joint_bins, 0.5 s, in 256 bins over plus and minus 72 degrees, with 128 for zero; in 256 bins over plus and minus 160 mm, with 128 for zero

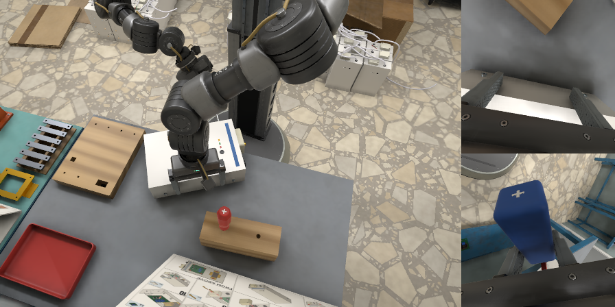R joints 7 32 -55 125 -51 -45 94, 243 -33 27, 9 63 -77, -48 71 52, 42. L joints 87 -1 -128 72 -55 2 21, 568 82 59, 8 6 -99, 58 -81 0, 109. Torso joints 881. Base. Camera 847 285 794, -47 -19 -86, -38 92 0

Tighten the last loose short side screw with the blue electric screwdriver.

122 144 133 136 132 131 122 74 128 128 128 128 128 128 128 252 128 128 128 128
